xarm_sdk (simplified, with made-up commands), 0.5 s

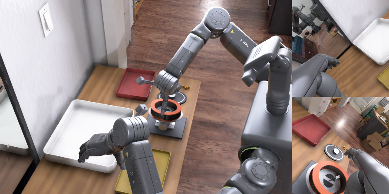R 461 -128 151, 0 0 -100, 18 -98 0, 96, tips 15 -32 111, 21 125 111, 4 125 112, -13 126 108, -29 119 91. L 474 335 314, 0 0 -100, -100 0 0, 96, tips 15 12 123, 21 -106 124, 4 -106 125, -13 -107 122, -28 -104 102. Base. Camera 94 845 1153, 31 -66 -68, -91 -42 -1
right.set_servo_cartesian([461.2, -127.9, 150.5, -179.7, 0.0, 10.2])
right.set_gripper_position(850)
right.move_thumb(15.1, -31.9, 110.7)
right.move_index(21.0, 125.1, 110.9)
right.move_middle(3.7, 125.4, 112.5)
right.move_ring(-12.6, 126.2, 108.3)
right.move_little(-28.6, 118.6, 90.8)
left.set_servo_cartesian([474.3, 334.6, 313.7, 179.8, 0.0, -90.0])
left.set_gripper_position(850)
left.move_thumb(15.1, 12.0, 123.1)
left.move_index(21.1, -105.7, 124.2)
left.move_middle(4.0, -106.2, 125.3)
left.move_ring(-12.5, -106.9, 121.5)
left.move_little(-28.1, -104.4, 102.2)
base.move(0.0, 0.0, 0.0)

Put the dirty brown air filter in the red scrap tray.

right.set_servo_cartesian([461.9, -128.4, 130.0, -179.8, 0.0, 10.3])
right.move_thumb(15.0, -17.7, 119.8)
right.move_index(20.9, 102.2, 125.0)
right.move_middle(3.8, 102.4, 125.0)
right.move_ring(-12.5, 104.3, 121.6)
right.move_little(-28.0, 95.8, 106.3)
left.set_servo_cartesian([474.3, 334.4, 313.8, 179.9, 0.0, -90.0])
base.move(0.1, 0.0, 0.0)
